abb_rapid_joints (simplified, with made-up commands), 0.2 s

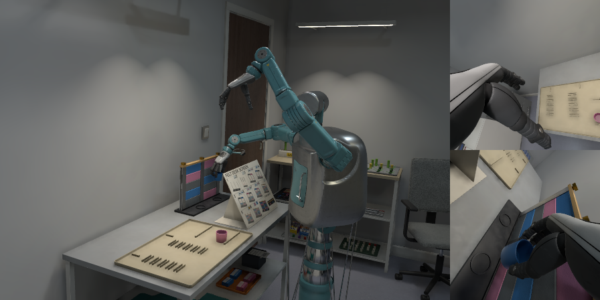R joints 73 90 -80 93 110 -44 -53, 449 -502 169, 13 -15 -98, 74 67 0, 43, tips 15 19 126, 25 77 125, 3 77 124. L joints 132 26 -64 70 80 -114 42, 478 184 624, 0 0 -100, -100 0 0, 96, tips 15 12 123, 21 -106 124, 4 -106 125. Torso joints 349. Base. Camera 757 1778 750, -15 -97 -18, -99 14 4
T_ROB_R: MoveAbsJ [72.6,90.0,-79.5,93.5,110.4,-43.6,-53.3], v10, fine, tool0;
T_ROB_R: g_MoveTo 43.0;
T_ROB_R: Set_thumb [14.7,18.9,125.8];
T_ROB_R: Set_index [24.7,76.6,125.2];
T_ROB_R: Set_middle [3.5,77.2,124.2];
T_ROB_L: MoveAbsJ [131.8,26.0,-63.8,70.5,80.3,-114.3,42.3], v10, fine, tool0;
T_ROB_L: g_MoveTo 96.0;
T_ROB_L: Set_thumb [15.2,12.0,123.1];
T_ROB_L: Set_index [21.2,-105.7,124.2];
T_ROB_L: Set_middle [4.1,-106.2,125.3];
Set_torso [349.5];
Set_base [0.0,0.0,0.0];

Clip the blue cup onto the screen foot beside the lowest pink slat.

T_ROB_R: MoveAbsJ [68.4,88.0,-82.2,91.5,112.6,-37.2,-57.2], v200, fine, tool0;
T_ROB_R: g_MoveTo 28.3;
T_ROB_R: Set_thumb [15.5,31.1,124.5];
T_ROB_R: Set_index [24.4,70.5,124.4];
T_ROB_R: Set_middle [4.2,71.8,122.7];
Set_base [0.1,0.1,0.0];
